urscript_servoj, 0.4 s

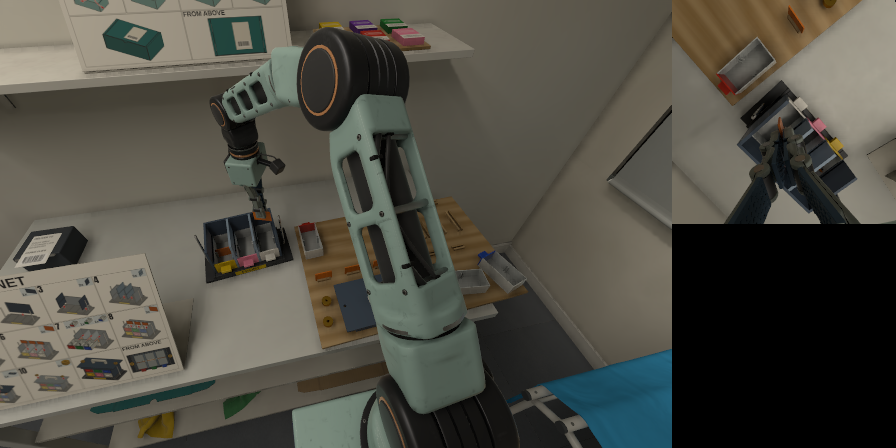R joints -5 44 24 79 -19 61 142, 579 199 196, 0 0 -100, -94 34 0, 2. Torso joints 423. Base. Head -12 47. Camera -2 118 739, 66 -14 -73, -21 -98 0
servoj([-0.0828, 0.7679, 0.4275, 1.3746, -0.3388, 1.0702, 2.4841])
rq_move(252)
set_torso([0.423])
set_base([0.000, 0.000, 0.0000])
set_head([-0.2113, 0.8240])

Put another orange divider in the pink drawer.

servoj([-0.2401, 0.9260, 0.3796, 1.1853, -0.3460, 1.0854, 2.6124])
rq_move(255)
set_base([0.000, 0.000, -0.0002])
